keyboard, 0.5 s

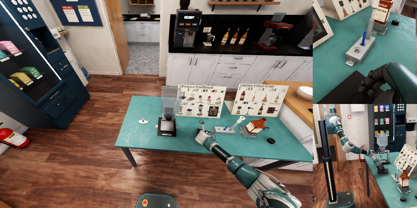R 383 773 387, -1 90 43, 100 0 3, 24, tips 15 26 124, 24 65 125, 5 65 125, -10 41 58, -21 40 53. Base. Camera 821, 0 72 69, 100 0 0

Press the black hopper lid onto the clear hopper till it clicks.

> a12 r106 w4 k1 q12 x16 thumb 1 9 -4 index 0 -5 -2 middle 0 -3 -2 ring -1 1 -2 little -1 2 -2
